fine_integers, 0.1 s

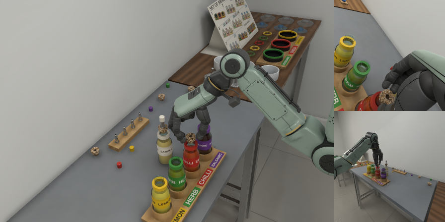R 436 130 175, 0 1 -100, 77 64 1, 31, tips 19 28 149, 31 78 151, 8 79 150, -13 52 68. Base. Camera -27 702 810, 56 -58 -59, -75 -66 -6
43577,12974,17514,13354,28431,99,3138,1883,2835,14869,3110,7832,15051,808,7935,14984,-1341,5169,6842,0,0,0

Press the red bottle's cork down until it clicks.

43579,12976,18407,13354,28431,100,4282,1983,2435,14869,3110,8594,15052,806,8594,14985,-1343,5096,7377,-7,0,4
